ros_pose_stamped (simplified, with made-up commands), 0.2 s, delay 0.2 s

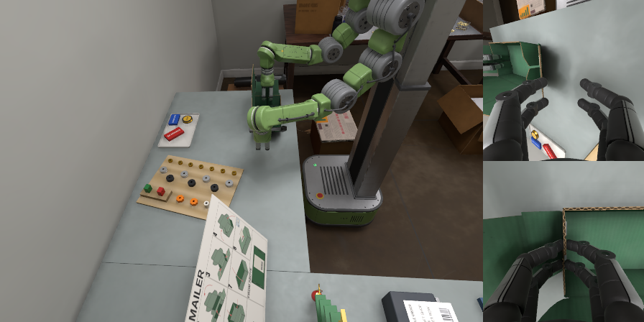R 462 -106 49, 1 0 -100, -1 100 0, 0, tips 18 -4 145, 18 9 144, -18 7 145, -18 -7 145. L 477 264 103, -1 -55 -84, 1 84 -55, 50, tips 18 33 147, 18 -33 147, -18 -33 147, -18 32 147. Base. Camera 451 1085 852, 11 -67 -73, -99 -7 -8
right_pose: {position: {x: 0.4616, y: -0.1059, z: 0.0492}, orientation: {x: -0.003, y: 1.000, z: -0.002, w: 0.005}}
right_gripper: {position: 0.0000}
right_thumb: {thumb_x: 0.0184, thumb_y: -0.0038, thumb_z: 0.1451}
right_index: {index_x: 0.0184, index_y: 0.0093, index_z: 0.1438}
right_middle: {middle_x: -0.0184, middle_y: 0.0067, middle_z: 0.1446}
right_ring: {ring_x: -0.0184, ring_y: -0.0071, ring_z: 0.1446}
left_pose: {position: {x: 0.4768, y: 0.2637, z: 0.1034}, orientation: {x: -0.004, y: -0.958, z: 0.285, w: 0.002}}
left_gripper: {position: 0.0497}
left_thumb: {thumb_x: 0.0185, thumb_y: 0.0328, thumb_z: 0.1466}
left_index: {index_x: 0.0184, index_y: -0.0329, index_z: 0.1470}
left_middle: {middle_x: -0.0184, middle_y: -0.0327, middle_z: 0.1465}
left_ring: {ring_x: -0.0184, ring_y: 0.0325, ring_z: 0.1465}
base: {forward: 0.0000, left: 0.0000, turn_left: 0.000}

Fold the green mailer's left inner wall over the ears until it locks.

right_pose: {position: {x: 0.4597, y: -0.1063, z: 0.0425}, orientation: {x: -0.003, y: 1.000, z: -0.002, w: 0.000}}
right_thumb: {thumb_x: 0.0185, thumb_y: 0.0133, thumb_z: 0.1350}
right_index: {index_x: 0.0184, index_y: -0.0058, index_z: 0.1376}
right_middle: {middle_x: -0.0184, middle_y: -0.0038, middle_z: 0.1407}
right_ring: {ring_x: -0.0184, ring_y: 0.0040, ring_z: 0.1402}
left_pose: {position: {x: 0.4766, y: 0.2555, z: 0.0697}, orientation: {x: -0.001, y: -0.956, z: 0.294, w: 0.000}}
left_thumb: {thumb_x: 0.0185, thumb_y: 0.0321, thumb_z: 0.1469}
left_index: {index_x: 0.0184, index_y: -0.0332, index_z: 0.1470}
left_middle: {middle_x: -0.0184, middle_y: -0.0323, middle_z: 0.1465}
